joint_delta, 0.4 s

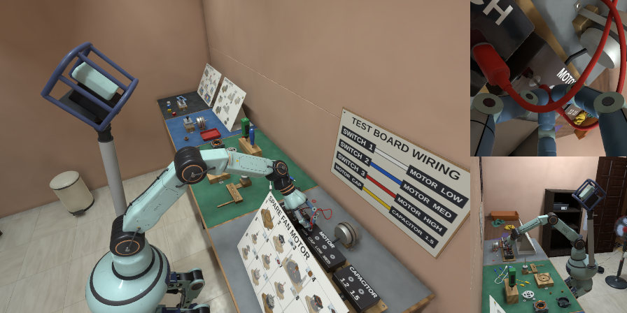R joints -1 33 75 -52 52 95, 648 -143 86, 31 -61 -73, 31 -66 69, 7, tips 0 -9 143, 12 5 144, -12 4 144. Torso joints 157. Base. Camera 251 -664 899, 18 78 -59, 95 -29 -9

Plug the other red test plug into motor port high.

R500506503495495509493t500501500i490497496m510497496
